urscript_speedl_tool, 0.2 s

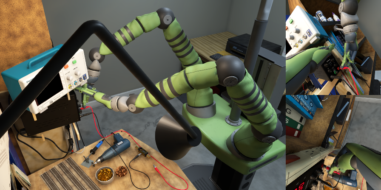R -282 698 919, -1 55 -84, -41 76 50, 0, tips 17 35 146, 15 54 144, 6 36 67. L -236 684 863, -60 77 21, 72 63 -28, 36, tips 63 -122 85, 27 -162 112, 4 -183 106. Camera 1848, 0 57 82, 100 0 0

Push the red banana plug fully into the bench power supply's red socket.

speedl(in_tool([0.000, 0.000, 0.000, 0.00, 0.00, 0.00]), a=5) # right
rq_move(255) # right
set_thumb([0.000, 0.000, 0.000]) # right
set_index([0.000, 0.000, 0.000]) # right
set_middle([0.000, 0.000, 0.000]) # right
speedl(in_tool([0.000, 0.000, 0.000, 0.00, 0.00, 0.00]), a=5) # left
rq_move(209) # left
set_thumb([0.000, 0.000, 0.000]) # left
set_index([0.000, 0.000, 0.000]) # left
set_middle([0.000, 0.000, 0.000]) # left
